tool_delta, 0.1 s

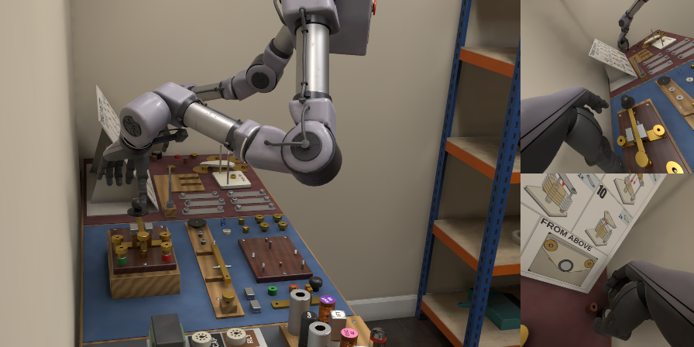R -319 670 2051, -3 99 15, -98 -5 17, 44, tips 15 17 124, 23 75 125, 5 76 125, -11 40 66, -27 38 59. L -244 510 1262, -3 100 5, 50 5 -86, 96, tips 15 12 123, 26 -105 124, 5 -106 125, -16 -106 122, -40 -102 103. Base. Camera 721, 2 34 94, 100 -5 0

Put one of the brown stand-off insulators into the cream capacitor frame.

R510498522500500500483t500510500i499490500m500490500r500500500l500500500 L499501500 B500500500
